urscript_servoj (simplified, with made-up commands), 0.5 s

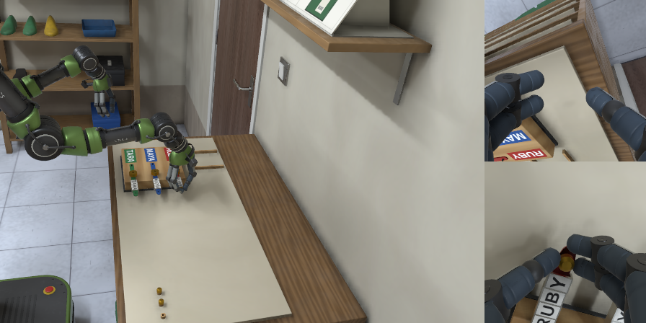R joints -10 21 73 3 -58 161, 656 -139 70, 0 -17 -99, -90 -42 7, 7, tips 0 -13 145, 12 10 145, -12 13 146. L joints 17 -11 124 -16 -79 -134, 436 330 139, 16 -18 -97, 50 86 -8, 35, tips 0 26 146, 12 -26 147, -12 -25 146. Torso joints 759. Base. Camera 418 -1424 957, 28 82 -51, 96 -27 10
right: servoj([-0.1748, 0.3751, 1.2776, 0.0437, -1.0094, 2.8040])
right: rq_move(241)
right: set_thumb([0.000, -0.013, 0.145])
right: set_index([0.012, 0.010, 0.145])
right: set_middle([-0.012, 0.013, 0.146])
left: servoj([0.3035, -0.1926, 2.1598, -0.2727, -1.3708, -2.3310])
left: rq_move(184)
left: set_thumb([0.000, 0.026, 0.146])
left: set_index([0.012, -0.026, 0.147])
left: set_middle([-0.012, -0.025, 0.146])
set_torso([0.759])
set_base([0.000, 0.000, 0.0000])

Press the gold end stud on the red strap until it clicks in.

right: servoj([-0.1742, 0.3760, 1.2872, 0.0434, -1.0193, 2.8037])
right: rq_move(255)
right: set_thumb([0.000, -0.008, 0.144])
right: set_index([0.012, 0.008, 0.146])
right: set_middle([-0.012, 0.008, 0.145])
left: servoj([0.3039, -0.1939, 2.1609, -0.2724, -1.3703, -2.3312])
left: rq_move(183)
left: set_thumb([0.000, 0.027, 0.146])
left: set_middle([-0.012, -0.026, 0.147])
set_base([0.000, 0.000, -0.0002])
